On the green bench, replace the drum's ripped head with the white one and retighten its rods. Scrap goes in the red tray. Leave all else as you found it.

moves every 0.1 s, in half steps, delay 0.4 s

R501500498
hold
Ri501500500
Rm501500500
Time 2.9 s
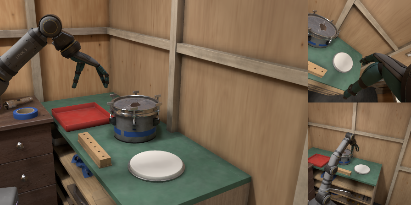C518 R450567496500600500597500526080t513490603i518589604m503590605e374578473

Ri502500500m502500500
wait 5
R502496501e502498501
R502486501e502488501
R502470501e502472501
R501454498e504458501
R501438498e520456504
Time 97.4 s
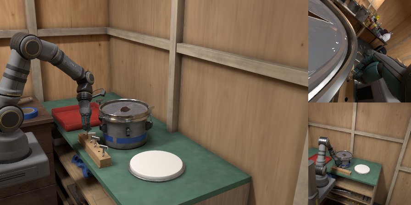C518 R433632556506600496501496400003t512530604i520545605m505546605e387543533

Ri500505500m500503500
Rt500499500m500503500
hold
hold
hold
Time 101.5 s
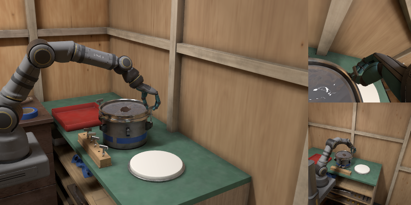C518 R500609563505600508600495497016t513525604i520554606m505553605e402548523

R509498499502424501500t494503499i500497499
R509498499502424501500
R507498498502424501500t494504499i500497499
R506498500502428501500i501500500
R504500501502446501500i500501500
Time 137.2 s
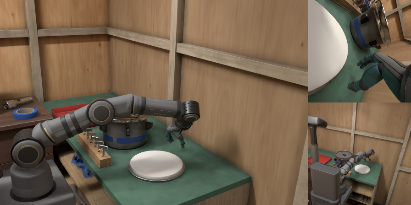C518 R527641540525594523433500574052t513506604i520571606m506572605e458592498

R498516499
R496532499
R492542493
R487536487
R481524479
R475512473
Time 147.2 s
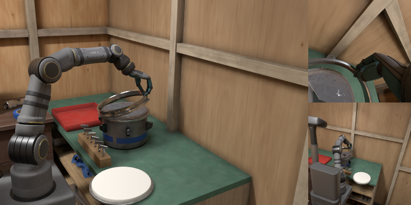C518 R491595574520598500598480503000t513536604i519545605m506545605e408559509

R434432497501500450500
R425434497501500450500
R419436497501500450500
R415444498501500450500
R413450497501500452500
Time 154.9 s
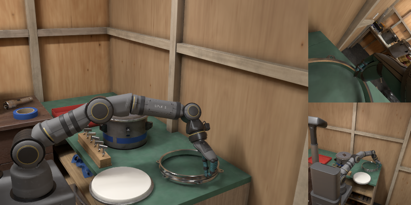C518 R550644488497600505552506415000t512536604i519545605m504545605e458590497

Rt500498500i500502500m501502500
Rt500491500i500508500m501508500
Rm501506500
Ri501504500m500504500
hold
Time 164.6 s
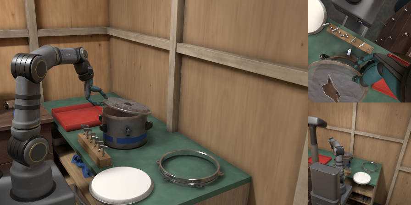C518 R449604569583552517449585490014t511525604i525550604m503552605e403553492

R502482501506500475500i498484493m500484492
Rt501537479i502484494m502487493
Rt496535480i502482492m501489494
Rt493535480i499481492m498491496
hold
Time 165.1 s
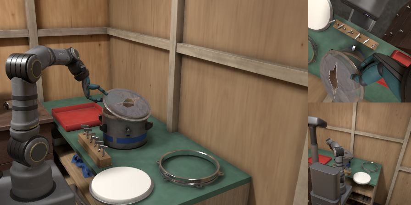C518 R449600569592535518466594493010t522527603i515553604m504547603e401553489

hold
R503490499t491532483i502483493m499491496
R503480499t490529485i502484494m499492496
R503470499t489528486i501484494
R503468499t493527488i499485495
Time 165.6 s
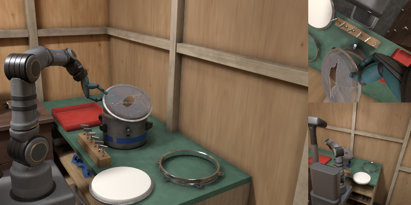C518 R449599570593531519469595494010t522527603i515553604m505548603e400553489

R503466499t498525489i500486495m500486494
R503468499i500489496
R501468498t504526489m500486494
R501470498i498492497
Rt505525490i498492497
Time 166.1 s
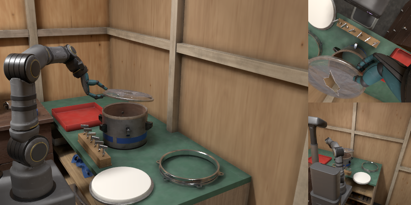C518 R450594570593531519469595494013t507526603i519550604m505553605e400553488

R503488499t506525490m498487495
hold
hold
hold
R492506506500492500500t506525490
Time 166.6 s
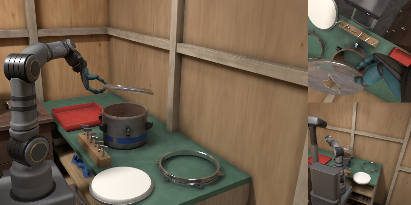C518 R449589569593532519469595494013t508526603i519550604m507553605e400553488

R481512515500482500500
R461520529500470500500
R447528542500460500500t506525489m498487494
R433534552500454500500
R423540561500450500500
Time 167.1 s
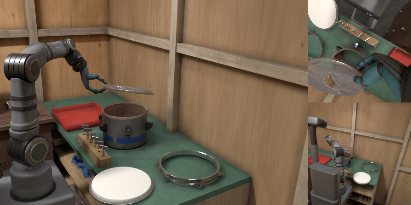C518 R448590570592532522469595493014t510525604i519551604m507553605e400553488

R415542567500450500500
R412546572500450500500
R406550575500448500500
R406552577499448502500
R406556575499448502500
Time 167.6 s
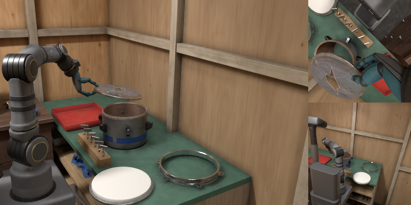C518 R435597582582531548473595484014t513525604i519552604m505552604e399553488

R408558576499450502500
R413562573500450500500
R419564568500448500500
R428568561500450500500
R439568552500452500500
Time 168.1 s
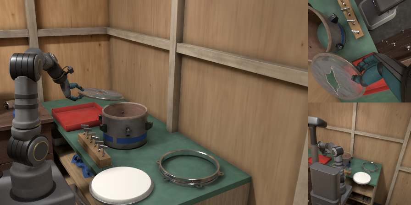C518 R415607598560532573480595475014t514525604i519552604m505552604e401554496

R456564538502462501500
R471558524501474503500t501525490i499489496m499489496
R486540510
R497522503500494500500
hold
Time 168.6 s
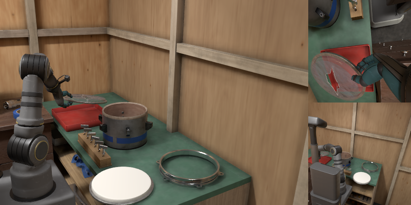C518 R400621611534533588489595469014t514525604i519552604m505552604e404557506

R503500499500498500500
hold
hold
hold
R509506497500492500500
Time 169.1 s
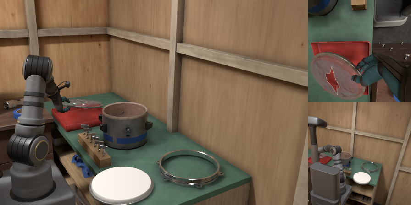C518 R398626612528533590491595469014t514525604i519552604m505552605e405558508

R516514495497484501500
R526526492494474500500
R532534491493468502500
R530548491493470502500
R523556493493478502500t500525489
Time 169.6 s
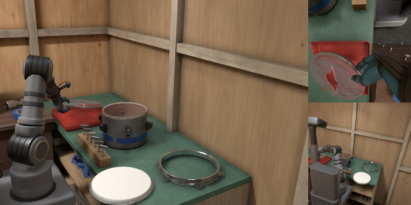C518 R398627612525533591492594468014t514525604i519552604m505552605e405558508

R514552494491486501500
R507540498489494503500
R503528499487498502500
R502520501485500501500
R503516499485500501500
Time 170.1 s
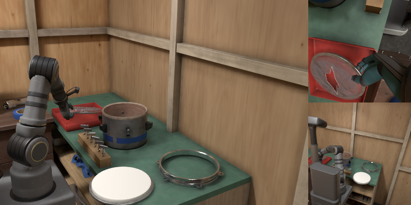C518 R403636611508538592497592462014t513525604i519552604m505552605e410559509

R503516499483500501500t502524490m500487494
R503514499485500501500
R502514501483500501500t501518494i499490497m500489495
R501508503480500502500t500506498i500496499m499496498
R501504504477500501500t500499500i500500499m499500500
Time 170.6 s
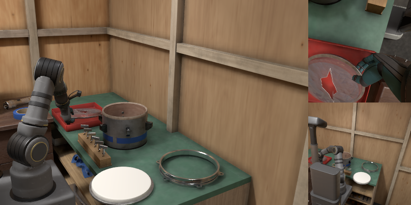C518 R403641611507547588496588453014t512527603i520553605m505554606e413562513

R502500507474500502500t500498500i499500499m499500499
R501500509472500502500
R503498509472500502500t500499500i499500500m500500499
R501498509472500502500t500496500i500503500m500503499
R502500507474500502500t500494501i500505500m500505499
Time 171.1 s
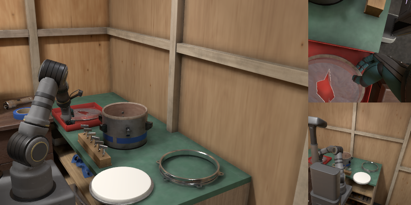C518 R403643611506558581496581442019t512525603i520556605m505556607e415565518

R504500508474500502500t501494501i500505500
R502502507474500502500t501493501i500506500m500505500
R504502508474500502500t500497500i500503500m500502500
R502502507474500502500t500496500i500504500m500504500
R502502507474500502500m500502500
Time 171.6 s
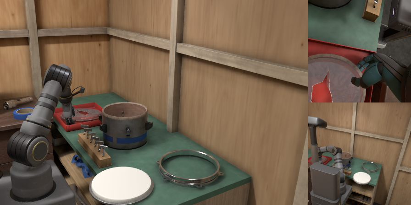C518 R403644613506573569495569428030t512519604i520562605m505561605e416572526

R500502506480500502500t500495500i500505500m500504500
R501502504
hold
Ri500499500
hold
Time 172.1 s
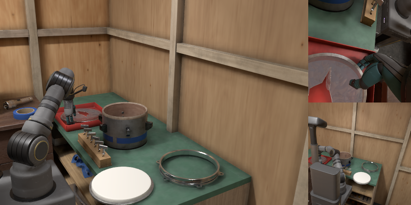C518 R403645614504584554494555416042t512513604i520568605m505566606e414580534

hold
R501492492
R501484484
R500466481
R500450485
R499438489
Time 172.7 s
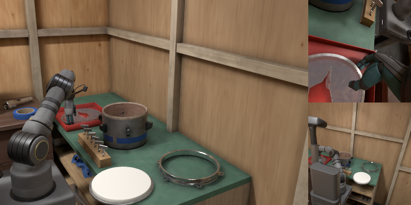C518 R403645614504585553494553416045t512510604i520569605m505568606e414582535

R501434490500504500500t500503500i500497500m500497500
R504440480497524501500i500499500m500498500
R510448470497546501500t501513499i500495500m500494499
R515452454495572503500t500501500i500499500m500499500
R518452443493586502500t501510499i500494499m500494499
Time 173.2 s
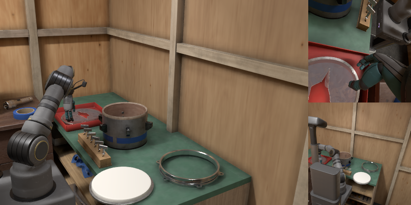C518 R403636611504585553493553416044t512511604i520568605m505568606e414577532

R519450435493596502500t500497500i500499500m500501500
R521452429493600502500m500501500
R524454426493602502500
R526456424491602503500
R528460421490602505500
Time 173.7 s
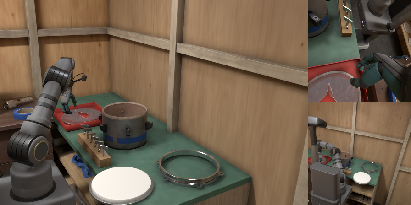C518 R406626602526586544456551426030t513520604i520563605m505562605e414571525

R530462419490602505500
R532464414488600505500
R535466410488600505500
R536470409487600506500
R539474405487602506500
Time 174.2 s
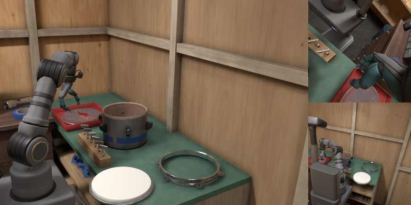C518 R411618586545588513417547470036t513515604i520564605m505564605e413562513

R541478404487602506500
R542480402487602506500
R543482400487600508500
R544484396487600508500
R546488395486600510500
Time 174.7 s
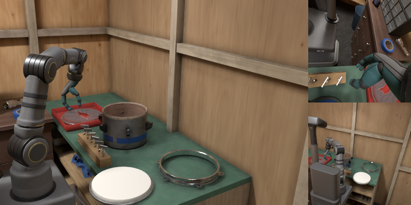C518 R418612567537590476414543528036t513515604i520564605m505564605e408555498

R547490393486600510500
R548494391486600512500
R546498395487594513500
R533500424491568510500
R520500458494538504500
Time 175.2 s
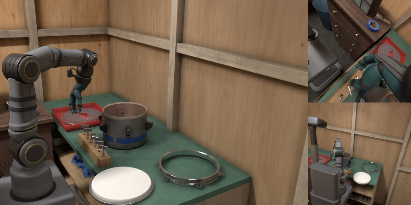C518 R426609546505588452449544574036t513515604i520564605m505564605e398553484

hold
hold
hold
hold
R515502465496530505500
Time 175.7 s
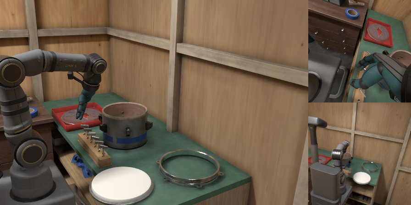C518 R431609532479584451482546587036t513515604i520564605m505564605e392553479

R531504430493562510500
R543506398489588515500
R546508389488596517500
R547512387488598519500
R547516387488600519500
R545520386489600520500
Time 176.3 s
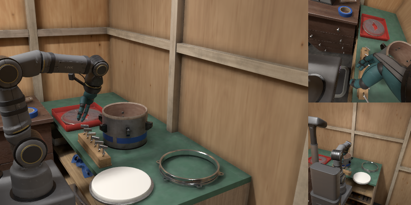C518 R434609524463582455503549587036t513515604i520564605m505564605e389554477

R545524386489600520500
R543526388491598522500
R542530390491598522500
R541532391492598525500
R539536393492598525500
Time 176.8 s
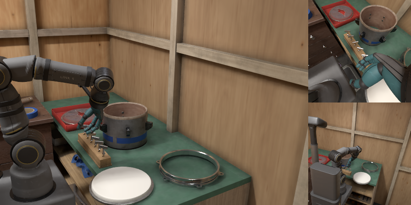C518 R442612502432572487550558564036t513515604i520564605m505564605e386554478

R538538397494598525500
R535542398494598525500
R534546402495598528500
R531548405497598528500
R529552411499598529500
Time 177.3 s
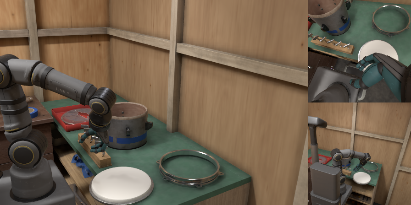C518 R449618483427560534568571520036t513515604i520564605m505564605e392553479

R527554416502598528500
R525558422503596528500
R523562428505596529500
R521564433505596531500
R522566440507596530500
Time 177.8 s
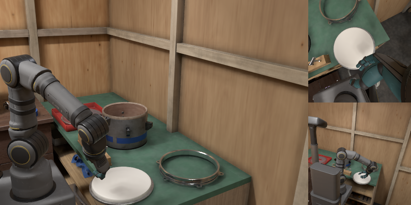C518 R456627465455548575550583477036t513515604i520564605m505564605e404553478

R519566447507592530500
R516562457508586526500
R516552478506566521500
R514540496504546514500
R511526506502524507500
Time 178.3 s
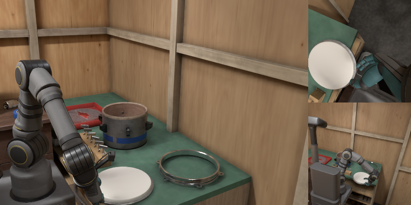C518 R462639452503539592510591461036t513515604i520564605m505564605e416555473

hold
R503504503
hold
hold
hold
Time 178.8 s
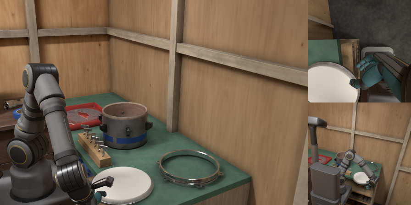C518 R465647450529537588488593464036t513515604i520564605m505564605e420557471

hold
R501500503
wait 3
R505506516
R509512532
R512516542
R512516540500502500500
R510510526
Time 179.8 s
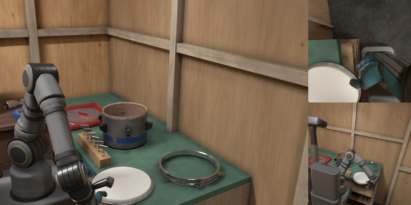C518 R465648451529538588489593464036t513515604i520564605m505564605e420557472

R506506514
hold
Rt500502500i500497500m500498500
Rt500504500i500495500m500495500
Ri500495500
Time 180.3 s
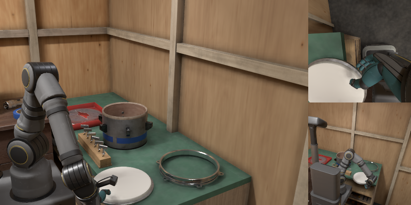C518 R467650457529537588488593464036t513515604i520564605m505564605e419556473

Rt500503500i500495500m500495500
Rt500503500i500495500m500495500
Rt500503500i500495500m500495500
Rt500503500i500494500m500495500
Rt500503500i500494499m500495500
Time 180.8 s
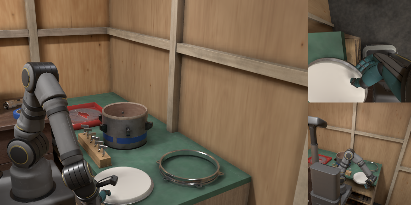C518 R467650457529537588488593464027t513519604i520558605m505559605e419556473

Rt499501500i500499499m500495500
Ri500498500m500499500
Rt501511498i499494499m500496498
Rt502522493i498488496m499492495
R502498501t503528489i498486494m499488493
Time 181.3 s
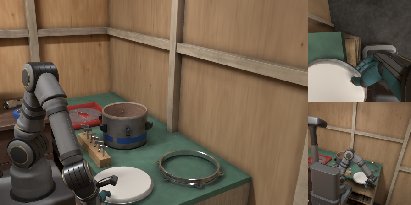C518 R467650457530537588488593464019t513520604i520552605m505552606e419556473

R502486501504500499500t503526490i498486494m499488494
R502474501509500497500t503526490i498484494m500487494
R500462500514500496500
R500458500516500495500
R501458498516500495500
R503460499514500494500t503528489i497487495m498489495
R503472499
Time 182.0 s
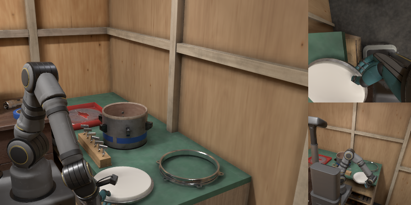C518 R467648457530535589489594467015t513523604i520551605m506551605e418556473

R502484501
hold
R500498500502498501500
hold
hold
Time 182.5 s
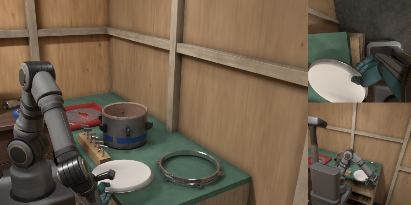C518 R468640457531525592492597476015t512523604i521549605m505550604e417556473

hold
R501496503t505528489
R503486503
R510456507498496499500
R519424512496490499500
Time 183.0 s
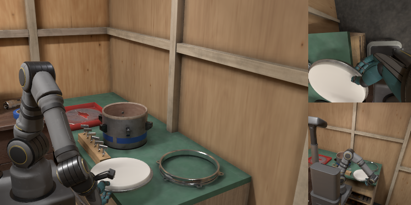C518 R467640457530525592492597477015t512523604i521549605m505550604e417556473

R529392522496484499500
R534374532496482501500
R537366548496480501500
R537368560494478498500t503529488m500490496
R539376576494478498500
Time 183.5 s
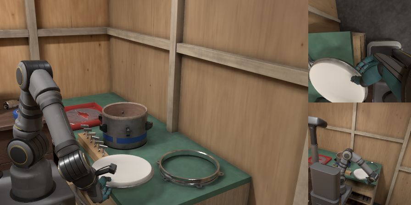C518 R469633458528526593493597475015t514522604i521550605m505550604e412554475

R539384588494478498500
R539394601496478499500
R536402610496478499500
R535412619496476499500
R533420624494476498500
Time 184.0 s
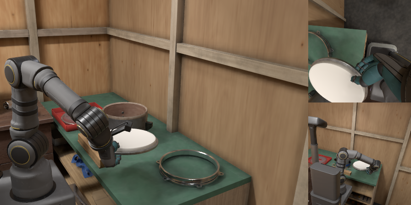C518 R476607469514530594497595470015t513522604i521550605m505550604e404553478

R534430631494478500500
R530438636494478498500
R528448641496478499500
R525456643496476499500
R524466647496476499500
